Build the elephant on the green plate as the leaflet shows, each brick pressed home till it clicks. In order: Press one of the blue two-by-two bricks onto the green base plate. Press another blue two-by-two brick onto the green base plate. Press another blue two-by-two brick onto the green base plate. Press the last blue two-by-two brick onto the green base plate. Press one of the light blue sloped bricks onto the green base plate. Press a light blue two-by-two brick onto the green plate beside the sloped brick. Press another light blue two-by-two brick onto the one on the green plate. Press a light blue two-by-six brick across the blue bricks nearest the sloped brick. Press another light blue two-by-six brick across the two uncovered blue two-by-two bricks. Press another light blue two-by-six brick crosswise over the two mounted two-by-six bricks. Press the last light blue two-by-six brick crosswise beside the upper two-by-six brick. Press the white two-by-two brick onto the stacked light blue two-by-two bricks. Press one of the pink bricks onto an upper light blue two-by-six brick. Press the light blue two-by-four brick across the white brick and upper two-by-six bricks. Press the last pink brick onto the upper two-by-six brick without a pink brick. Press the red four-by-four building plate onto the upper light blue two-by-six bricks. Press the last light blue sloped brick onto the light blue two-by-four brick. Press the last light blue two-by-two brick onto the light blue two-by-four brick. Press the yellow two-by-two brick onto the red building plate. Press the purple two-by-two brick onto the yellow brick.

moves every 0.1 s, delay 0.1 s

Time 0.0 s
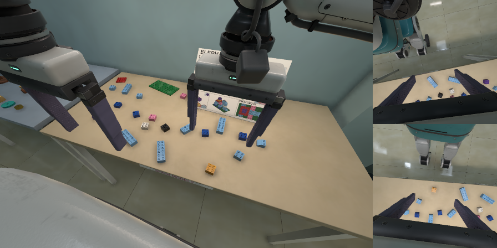C547 R521566304500600500407500536128e588510271 L451560297500600500407500536128e381497272 E521547

hold
B500500502
B500500508
B500500517
B500500525
B500500533
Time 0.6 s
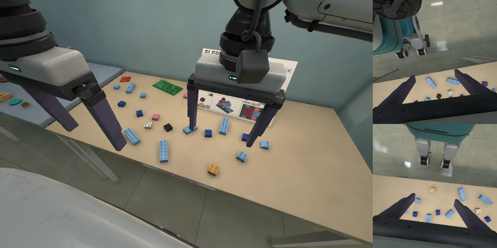C547 R521566304500600500407500536128e588510270 L451560297500600500407500536128e381497273 E521547

R499500500 B500500541
L499500500 B500500548
B500500555
B500500561
B500500566
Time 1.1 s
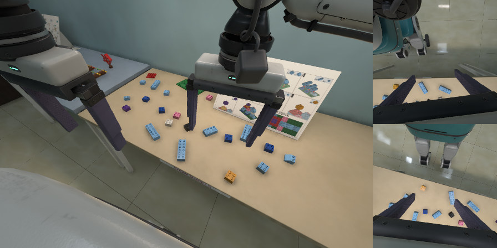C547 R521566304500600500407500536128e587510271 L451560297500600500407500536128e380498272 E521547

B500500570
L500500499 B500500574
B500500578
B500500580
L499500500 B500500582
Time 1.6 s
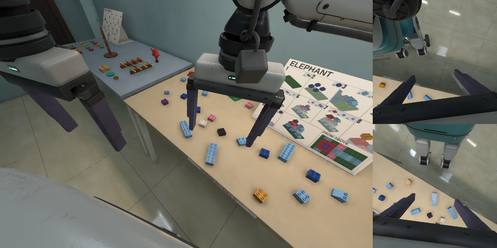C547 R521566304500600500407500536128e587510271 L451560297500600500407500536128e380498272 E521547

B500500582
R499500500 B500500582
B500500581
B500500579
B500500575
